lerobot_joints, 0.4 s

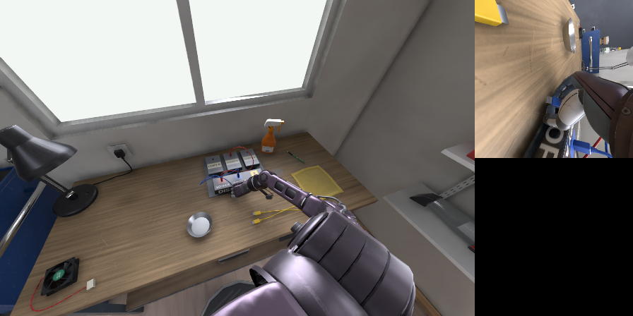R joints -2 44 -9 82 90 -46 -114, 441 -311 4, 55 -9 -83, 17 98 1, 8, tips 14 24 90, 15 51 91, 5 37 62, -8 34 55, -18 33 50. Torso joints 757. Base. Head -39 46. Camera 113 -53 679, 54 -43 -72, -62 -78 0
{"j1.pos": -2.2, "j2.pos": 44.3, "j3.pos": -9.0, "j4.pos": 82.2, "j5.pos": 89.8, "j6.pos": -46.1, "j7.pos": -114.1, "grip.pos": 9, "thumb_x.pos": 14.4, "thumb_y.pos": 23.8, "thumb_z.pos": 90.1, "index_x.pos": 15.1, "index_y.pos": 50.8, "index_z.pos": 91.2, "middle_x.pos": 5.4, "middle_y.pos": 36.9, "middle_z.pos": 61.7, "ring_x.pos": -8.3, "ring_y.pos": 33.7, "ring_z.pos": 54.9, "little_x.pos": -18.2, "little_y.pos": 33.1, "little_z.pos": 49.7, "t1.pos": 757.0, "forward.pos": 0.0, "left.pos": 0.0, "turn_left.pos": 0.0, "pan.pos": -38.6, "tilt.pos": 45.9}

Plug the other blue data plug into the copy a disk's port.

{"j1.pos": -2.1, "j2.pos": 44.3, "j3.pos": -9.0, "j4.pos": 82.1, "j5.pos": 89.8, "j6.pos": -46.1, "j7.pos": -114.1, "grip.pos": 0, "thumb_x.pos": 15.3, "thumb_y.pos": 29.8, "thumb_z.pos": 88.1, "index_x.pos": 16.2, "index_y.pos": 45.7, "index_z.pos": 88.9, "middle_x.pos": 5.4, "middle_y.pos": 37.0, "middle_z.pos": 57.5, "ring_x.pos": -8.3, "ring_y.pos": 33.7, "ring_z.pos": 50.9, "little_x.pos": -17.3, "little_y.pos": 33.1, "little_z.pos": 46.8, "t1.pos": 757.0, "forward.pos": -0.1, "left.pos": 0.0, "turn_left.pos": 0.0, "pan.pos": -38.7, "tilt.pos": 45.9}
